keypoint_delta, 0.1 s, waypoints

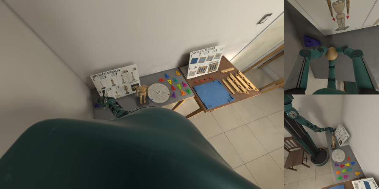R -362 877 326, -22 97 9, 89 24 -38, 28, tips 0 -22 152, 19 11 152, -20 11 152. Base. Head 21 64. Camera 1704, 0 90 45, 100 0 0

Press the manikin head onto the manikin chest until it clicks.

R500486500513503495487497506t500516492i480489489m521488488 B500500500 E502500
